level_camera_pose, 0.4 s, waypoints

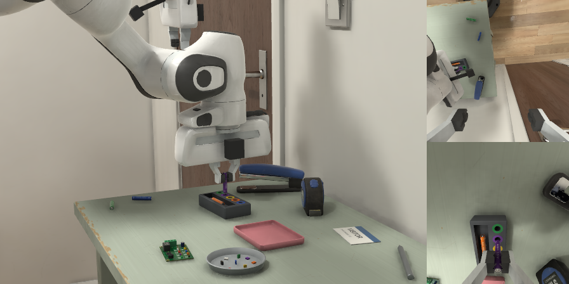R 14 353 1375, 0 100 0, 89 0 46, 8. L -76 98 1551, 0 100 0, -27 0 96, 80. Camera 1217, -1 20 98, 100 3 0
R504588594500600500589500546008 L481524638500600500473500596080

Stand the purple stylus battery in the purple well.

R504589594500600500589500546000
